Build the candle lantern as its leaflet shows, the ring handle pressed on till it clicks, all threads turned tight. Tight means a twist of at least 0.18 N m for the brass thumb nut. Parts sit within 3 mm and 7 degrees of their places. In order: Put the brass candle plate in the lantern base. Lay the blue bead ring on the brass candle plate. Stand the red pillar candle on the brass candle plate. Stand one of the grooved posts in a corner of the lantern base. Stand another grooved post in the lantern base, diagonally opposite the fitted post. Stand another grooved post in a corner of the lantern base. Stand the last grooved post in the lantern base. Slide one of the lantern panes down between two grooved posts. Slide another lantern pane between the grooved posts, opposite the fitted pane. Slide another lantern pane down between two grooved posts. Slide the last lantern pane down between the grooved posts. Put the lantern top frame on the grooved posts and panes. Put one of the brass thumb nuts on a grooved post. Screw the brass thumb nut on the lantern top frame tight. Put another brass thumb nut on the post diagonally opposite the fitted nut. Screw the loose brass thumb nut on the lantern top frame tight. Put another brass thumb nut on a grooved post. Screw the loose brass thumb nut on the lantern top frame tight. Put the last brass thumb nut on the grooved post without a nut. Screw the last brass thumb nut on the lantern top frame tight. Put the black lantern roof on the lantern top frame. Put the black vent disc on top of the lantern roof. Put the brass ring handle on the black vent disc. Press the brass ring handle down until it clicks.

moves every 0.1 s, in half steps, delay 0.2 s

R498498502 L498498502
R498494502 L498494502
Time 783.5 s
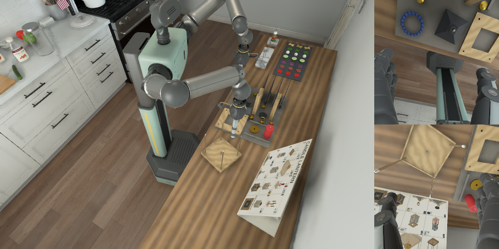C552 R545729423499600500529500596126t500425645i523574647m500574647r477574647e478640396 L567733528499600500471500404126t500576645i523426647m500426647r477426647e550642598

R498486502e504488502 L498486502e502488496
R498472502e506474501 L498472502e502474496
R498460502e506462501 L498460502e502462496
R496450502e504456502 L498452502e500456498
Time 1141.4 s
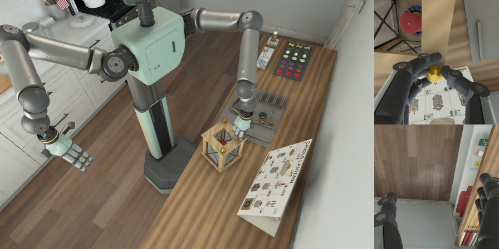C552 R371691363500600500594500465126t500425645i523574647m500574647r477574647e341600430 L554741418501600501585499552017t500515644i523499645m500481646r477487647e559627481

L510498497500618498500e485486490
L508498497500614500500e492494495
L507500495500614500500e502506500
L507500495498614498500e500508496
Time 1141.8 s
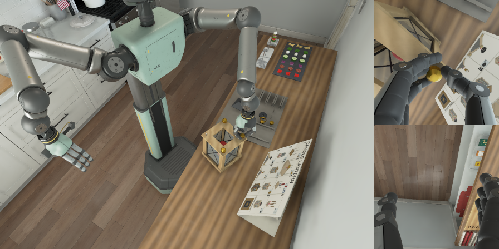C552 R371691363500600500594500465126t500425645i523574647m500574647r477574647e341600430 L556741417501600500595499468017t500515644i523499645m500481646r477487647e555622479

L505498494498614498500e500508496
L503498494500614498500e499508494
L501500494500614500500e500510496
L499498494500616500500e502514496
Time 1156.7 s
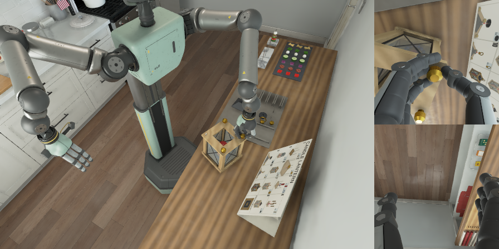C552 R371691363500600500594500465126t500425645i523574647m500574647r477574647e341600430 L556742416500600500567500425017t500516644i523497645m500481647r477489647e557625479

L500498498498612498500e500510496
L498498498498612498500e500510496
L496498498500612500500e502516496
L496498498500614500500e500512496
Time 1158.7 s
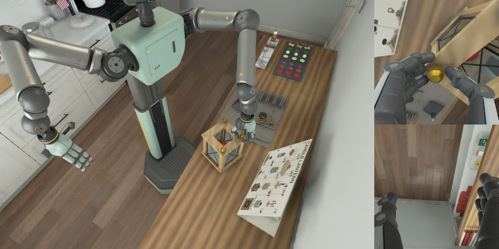C552 R371691363500600500594500465126t500425645i523574647m500574647r477574647e341600430 L554742414500600500403500523031t500523645i523486646m500475647r477478647e553623476

L502498504500488500500m500503500
L504500502500450502500m500503500r500501500e514526503
L506500503500408502500t500499500e529546513
L508500505500386500500
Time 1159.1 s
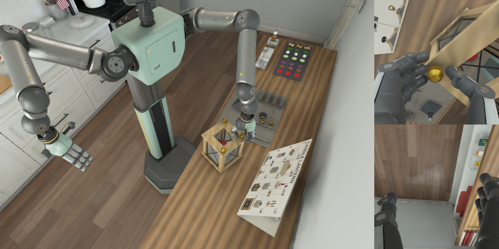C552 R371691363500600500594500465126t500425645i523574647m500574647r477574647e341600430 L554742413500600500400500507028t500523645i523480647m500478647r477478647e555625477

L510498505500382500500
L507498507500382500500
L505498509500380500500
L503498508500384500500
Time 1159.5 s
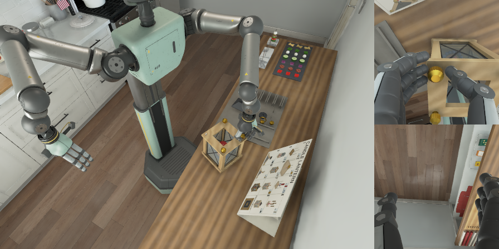C552 R371691363500600500594500465126t500425645i523574647m500574647r477574647e341600430 L556742414500600500423500436026t500523645i523480647m500479647r477479647e559632480

L503500510500384502500e511524509
L503500512500384502500e511518511
L501498510500384500500
L499498512500382500500
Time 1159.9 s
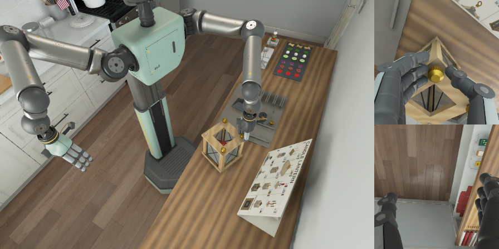C552 R371691363500600500594500465126t500425645i523574647m500574647r477574647e341600430 L557742415499600500509500400026t500523645i523480647m500479647r477479647e563639483

L497498512500380500500
L493500509500382500500e506522505
L493500507500384500500e500502500
L493498507500384500500e498496498
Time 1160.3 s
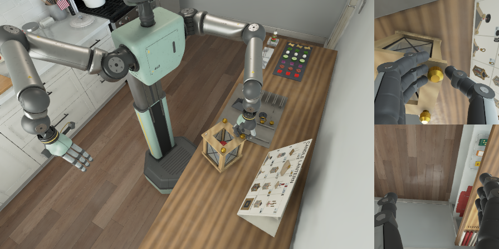C552 R371691363500600500594500465126t500425645i523574647m500574647r477574647e341600430 L556741417500600500576500435026t500523645i523480647m500479647r477479647e565644485

L491496505500386500500e498494498
L492498503500386500500e500500498
L492500503500386500500e498502496
L494498501500388502500e495488493
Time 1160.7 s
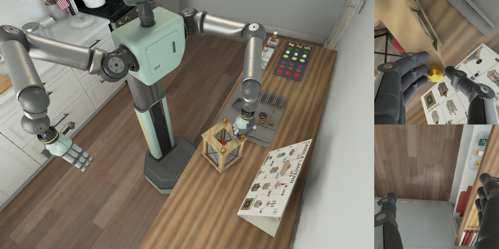C552 R371691363500600500594500465126t500425645i523574647m500574647r477574647e341600430 L555741417500600500599500515026t500523645i523480647m500479647r477479647e566644486

L494500499500384502500
L494498497500384500500e497502494
L496498498500382500500e491490489
L496498496498382500500t500497500i500503500m500503500r500504500e491490489
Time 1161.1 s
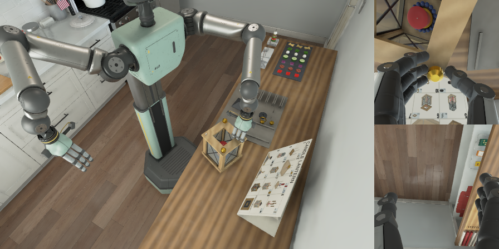C552 R371691363500600500594500465126t500425645i523574647m500574647r477574647e341600430 L553742417499600500554500584026t500523645i523480647m500479647r477479647e565643485

L496500496500380500500t500495500i500505500m500505500r500505500e493494491
L500498496500380500500i500505500m500505500r500505500
L504498496500380500500t500496500i500505500m500506500r500506500e500524496
L504498498498402500500t500496500i500505500m500500499r500505500
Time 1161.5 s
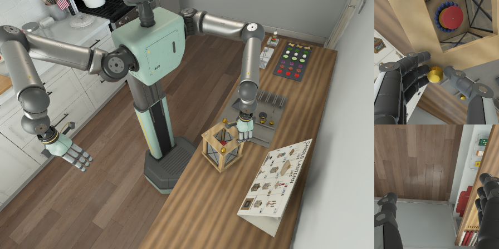C552 R371691363500600500594500465126t500425645i523574647m500574647r477574647e341601430 L553742415500600500470500595021t500520645i523483647m500481647r477482647e564642483

L504500502500450500500t500501500i500505500r500506500
Lt500501500i500505500m500499499r500506500
Lt500501500i500505500r500500499
L500498504i500505500r500499499
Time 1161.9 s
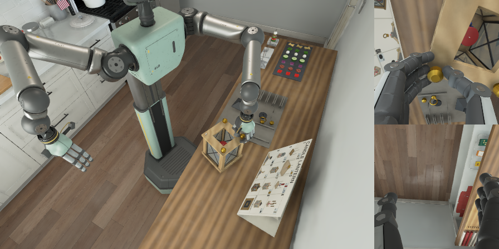C552 R371691363500600500594500465126t500425645i523574647m500574647r477574647e341600430 L553742414500600500424500565020t500519645i523488647m500481647r477487647e564646483

L500498504498502500500i500506500
L500498504498508500500t500498500i500501500r500502500e494488495
L500498504500510500500t500494498i500501498m500503499r500505499e496482496
L498498504500512500500r500504499e495486493
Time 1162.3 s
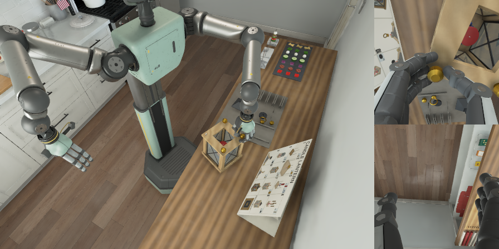C552 R371691363500600500594500465126t500425645i523574647m500574647r477574647e341600430 L553742414500600500425500566021t500519645i523494647m500481647r477487646e564646483

L497498506500532500500i500500499
L497498508500572500500t500495498m500504499r500503499e494478495
L499498510500604500500t500494498i500501500m500505499r500504499e492472495
L501496510500616500500e494476497
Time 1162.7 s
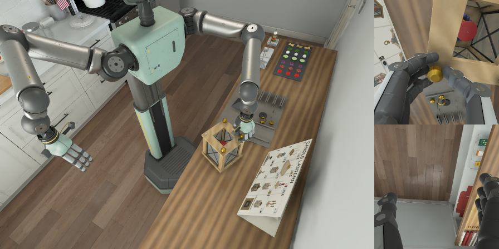C552 R371691363500600500594500465126t500425645i523574647m500574647r477574647e341600430 L553742415500600500440500580018t500517644i523494645m500481646r477489646e563643482

L501496510500618500500t500493498r500504499e494478497
L503498510500618500500t500492497i500502499m500506498e492470497
L505498509500618500500t500492497r500505498
L507496509500618500500t500491497i500503499m500507498r500506498
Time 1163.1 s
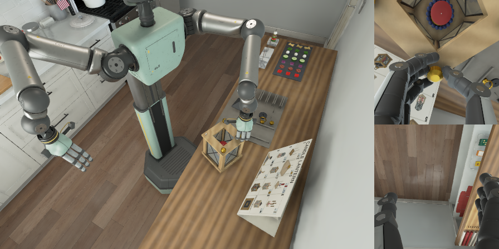C552 R371691363500600500594500465126t500425645i523574647m500574647r477574647e341600430 L553742416500600500531500595017t500516644i523495645m500481647r477490646e562635482

L507496507500616500500i500502500
L508498505500618498500e481466488
L508498503498618498500e477464486
L508496501500618500500e477470486
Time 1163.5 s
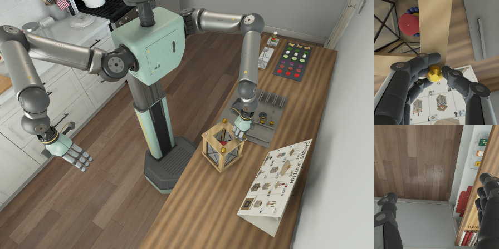C552 R371691363500600500594500465126t500425645i523574647m500574647r477574647e341600430 L554742417499600500588500547017t500516644i523497644m500481647r477490646e561631482

L508496501500618500500e481480486
L508498499500614498500e489492491
L506498497500614498500e497506494
L504498496500610500500e500512496
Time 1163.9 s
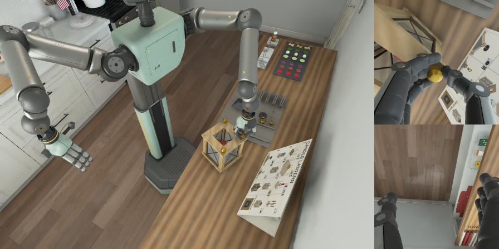C552 R371691363500600500594500465126t500425645i523574647m500574647r477574647e341600430 L556742417500600500588500453017t500516644i523498645m500481647r477490647e556624479

L504498496500612500500e500510496
L502498496500614500500e502512498
L500498496498612498500e500510496
L498498496498612498500e500510496
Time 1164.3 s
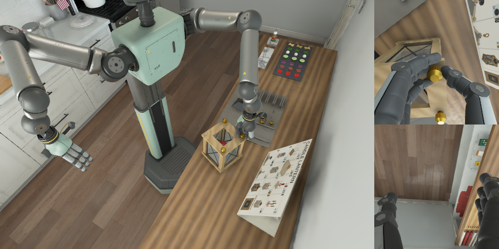C552 R371691363500600500594500465126t500425645i523574647m500574647r477574647e341600430 L557742415499600500525501403017t500515644i523498645m500481647r477490647e557626479

L498498496500614498500e499510494
L496498498500616500500e499510494
L496498498500618500500e500512496
L494498499500618500500e500510498
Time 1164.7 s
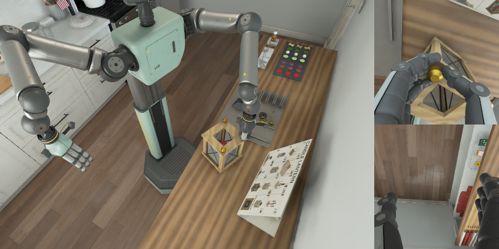C552 R371691363500600500594500465126t500425645i523574647m500574647r477574647e341600430 L556742414500600500445500417016t500516645i523498645m500481647r477490647e557628478

L494498501498618500500e500506498
L494498501498618500500
L494498503498610500500t500494498m500506498r500504498
L496498504500572498500t500498499m500502499r500501499
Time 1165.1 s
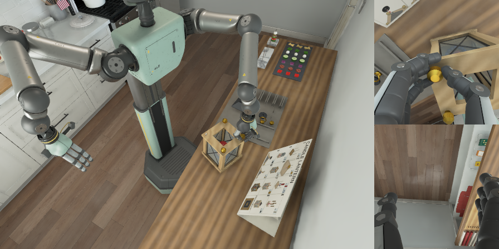C552 R371691363500600500594500465126t500425645i523574647m500574647r477574647e341600430 L555742414499600500402499479016t500516645i523498645m500482647r477490646e557629478

L498498502500532500500t500500499m500499500r500499500
L500498502500510500500t500500499i500499500
Lt500501500i500498500m500499500r500499500
Lm500498500r500498500
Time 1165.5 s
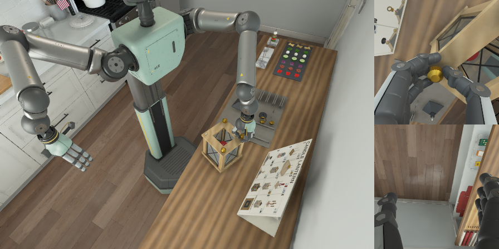C552 R371691363500600500594500465126t500425645i523574647m500574647r477574647e341600430 L554742414500600500403500523019t500517645i523498645m500481647r477489646e555625477

Lt500502500i500496500m500496500r500496500
Lt500506500i500490501m500494500r500490500
Lt500507500i500486502m500496500r500488500
Lt500505500i500487502m500498500
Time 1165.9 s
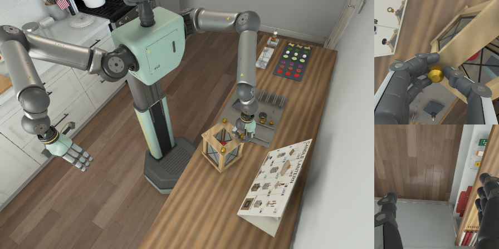C552 R371691363500600500594500465126t500425645i523574647m500574647r477574647e341600430 L554742414500600500403500524025t500520645i523493645m500477647r477486646e555625477

Lt500501500i500491501m500501500r500497500
L500498504500498500500t500499500m500502500
L500498504500492500500i500497500m500503500r500502500
L502498502500460500500
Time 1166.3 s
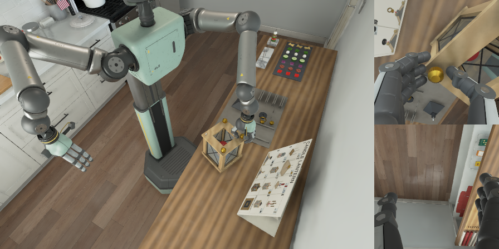C552 R371691363500600500594500465126t500425645i523574647m500574647r477574647e341600430 L554742413500600500403500523031t500524645i523481646m500476647r477477646e555625477

L506500503498418500500t500499500m500502500
L508498503498394502500
L510498505500388502500
L510498505500386500500
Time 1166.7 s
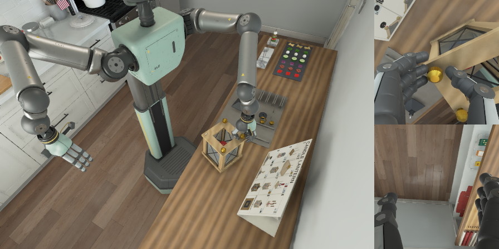C552 R371691363500600500594500465126t500425645i523574647m500574647r477574647e341600430 L554742413500600500401500483027t500523645i523479647m500479647r477479646e556628477

L509498507500386500500
L505498509500386500500
L503498512500388500500
L503498512500388500500
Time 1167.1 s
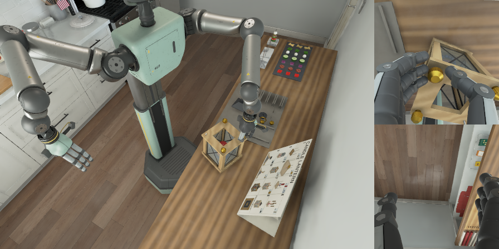C552 R371691363500600500594500465126t500425645i523574647m500574647r477574647e341600430 L557742414500600500447500415026t500523645i523479647m500479647r477479646e561634480

L503498512500388500500
L499498512500386500500e507516507
L499496512498388500500e505506507
L495496512498388500500e503496506
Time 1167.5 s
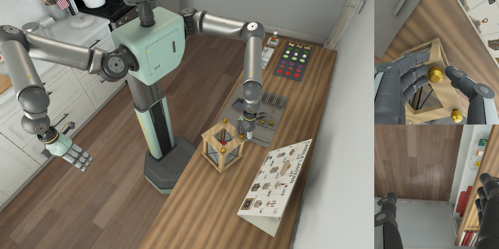C552 R371691363500600500594500465126t500425645i523574647m500574647r477574647e341600430 L557741416500600500528500404026t500523645i523479647m500479647r477479646e564641483

L493498509500388502500e502502502
L493498507500386502500e498498498
L493500507500386500500e498496498
L493500505500388500500e496496496
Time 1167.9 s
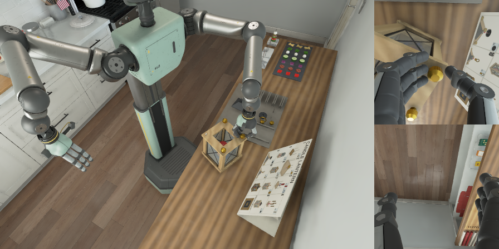C552 R371691363500600500594500465126t500425645i523574647m500574647r477574647e341600430 L556741417500600500590500456026t500523645i523479647m500479647r477479646e565641485

L492496503500388502500
L492498503500386502500e498506496
L494500501500386500500e495494493
L494498497500390500500e493496491
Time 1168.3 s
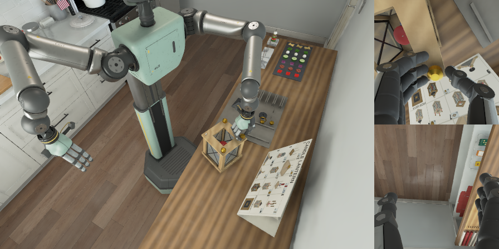C552 R371691363500600500594500465126t500425645i523574647m500574647r477574647e341600430 L554741418499600500588501547026t500523645i523479647m500479647r477479646e565642485

L492498497500390500500e495506491
L494496495500388500500e495504491
L498500496500386500500m500501500e495500491
L500500498500386500500t500496500i500504500m500504500r500504500e493498491
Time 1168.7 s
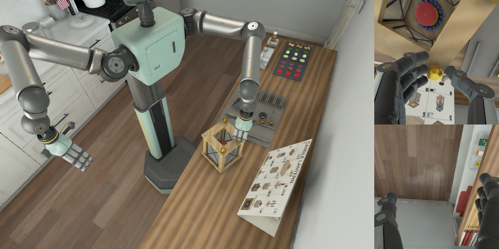C552 R371691363500600500594500465126t500425645i523574647m500574647r477574647e341600430 L553741416500600500535500594026t500523645i523479647m500479647r477479646e564641484

L500498496498388500500t500495500i500505500m500505500e493496491
L500498496498386500500t500495500m500502500r500504500
L502496496498388502500t500495500i500505500m500499500r500504500
L504500500500420502500t500500499i500505500r500504500e498518496
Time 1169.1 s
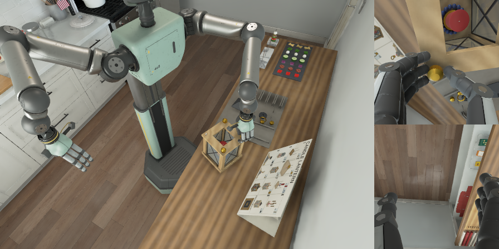C552 R371691363500600500594500465126t500425645i523574647m500574647r477574647e341601430 L553741415500600500454500589021t500520645i523482647m500481647r477482646e563641483

L504500502500464500500t500501500i500505500r500504500
Li500505500r500504500
Li500505500r500504500
Li500505500r500505500
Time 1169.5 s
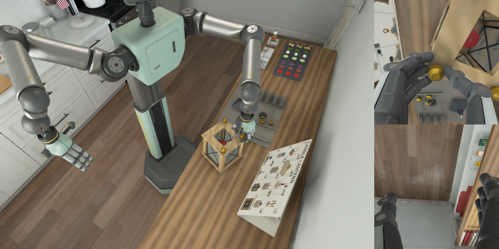C552 R371691363500600500594500465126t500425645i523574647m500574647r477574647e341600430 L553741414500600500419500558022t500520645i523487647m500480647r477486646e564644483

L500498504500506500500i500505500r500499500
L500498504500512500500t500499500i500503500m500502500r500501500
L498498504500518500500t500492497i500503498m500505498r500504498
L498498504500520500500t500488496i500503498m500507498r500507498
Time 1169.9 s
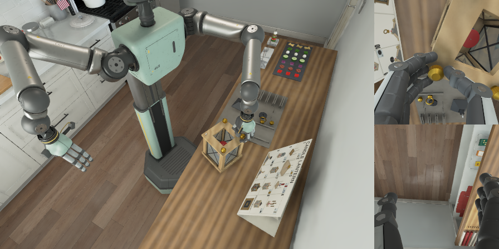C552 R371691363500600500594500465126t500425645i523574647m500574647r477574647e341600430 L554741414500600500420500561023t500520645i523493647m500480647r477488647e564644483

L499498506500546500500i500503498
L499498510500582500500t500487495i500503498m500507497r500507497
L499498510500604500500t500486494i500504498m500509497r500507497e494470497
L501498510500610500500t500484493i500504498m500510497r500509496
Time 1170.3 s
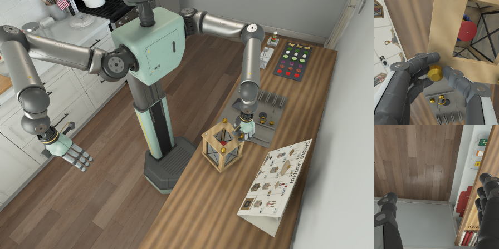C552 R371691363500600500594500465126t500425645i523574647m500574647r477574647e341600430 L553741415500600500441500581018t500517644i523496645m500481647r477490646e563643482

L503498510500612500500t500482492i500504498m500512496r500510496
L503498508500612500500t500481491i500504498m500513496r500511495
L505496509498612498500e490470495
L505496507498612500500t500481491i500503499m500514495r500512495e487464493
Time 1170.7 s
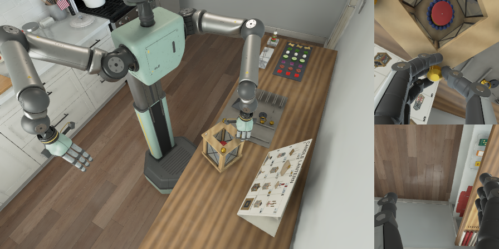C552 R371691363500600500594500465126t500425645i523574647m500574647r477574647e341600430 L553741416499600500518500598017t500516644i523500642m500481646r477490646e563637483

L506498505500612500500
L508496505500612498500e492488495
L508496503500612498500e498500498
L508498503500612500500e500500500
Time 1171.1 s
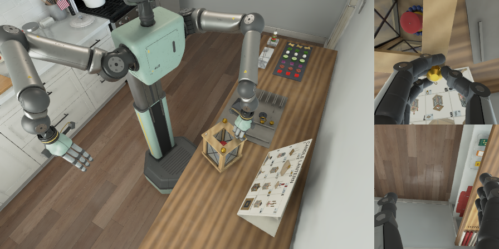C552 R371691363500600500594500465126t500425645i523574647m500574647r477574647e341600430 L554742417500600500585500553016t500515644i523503641m500481646r477490646e561630482

L506498501500612500500e498504496
L506496501500612498500e498506496
L504496498500612498500e495500493
L504498498500612500500e495500493
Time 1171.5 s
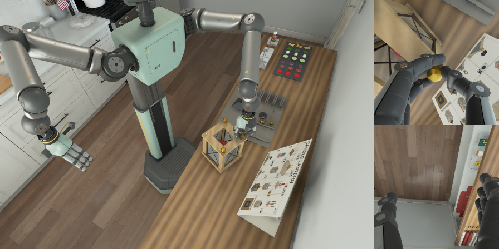C552 R371691363500600500594500465126t500425645i523574647m500574647r477574647e341600430 L556742417500600500593500464016t500515644i523504641m500481646r477489646e561631482

L504498498500610500500e497506494
L502496498500610498500e497506494
L500498498500610498500e493500491
L500498498500612500500e493500491
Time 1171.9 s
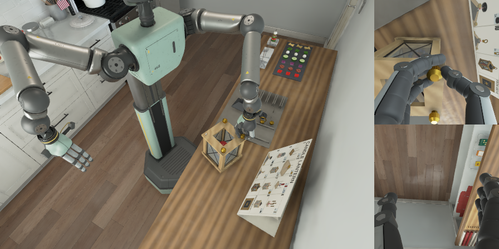C552 R371691363500600500594500465126t500425645i523574647m500574647r477574647e341600430 L557742416499600500546500411016t500515644i523504641m500481646r477489646e560631481

L498496498500614500500e495500493
L498498498498612500500e495500493
L500498500498578500500
L502496504500534498500
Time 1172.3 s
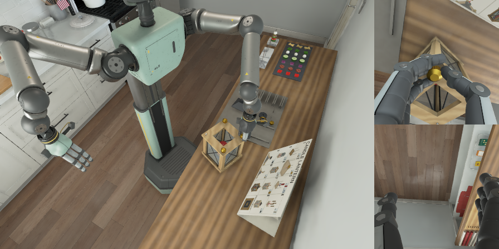C552 R371691363500600500594500465126t500425645i523574647m500574647r477574647e341600430 L556742414499600500465500406016t500515644i523504641m500481646r477489646e559631480

hold
hold
hold
L500498504498520500500m500515495r500513494e506512503
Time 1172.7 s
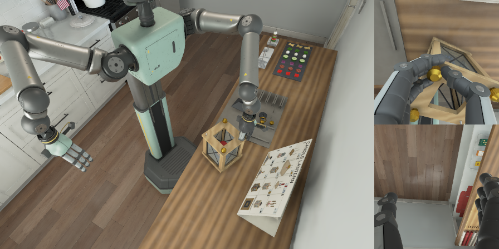C552 R371691363500600500594500465126t500425645i523574647m500574647r477574647e341600430 L556742414500600501443500418016t500515644i523504641m500481646r477490646e558630479

L500498502498540500500
L498498502500548500500
L498498504500546500500
L500498504500530500500
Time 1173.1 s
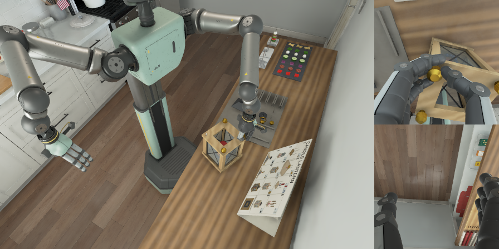C552 R371691363500600500594500465126t500425645i523574647m500574647r477574647e341600430 L556742414500600500426500433016t500515644i523504641m500482646r477490646e558630479

hold
hold
L500498504500520500500e506514503
L498498504500542500500
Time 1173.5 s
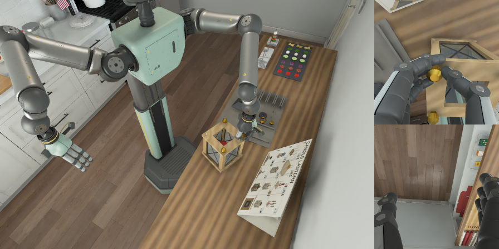C552 R371691363500600500594500465126t500425645i523574647m500574647r477574647e341600430 L555742414500600500418500443016t500515644i523504641m500482646r477490646e558629479

L498498504500550500500
L498498504500546500500
L497498506500528500500
L500498504498512500500
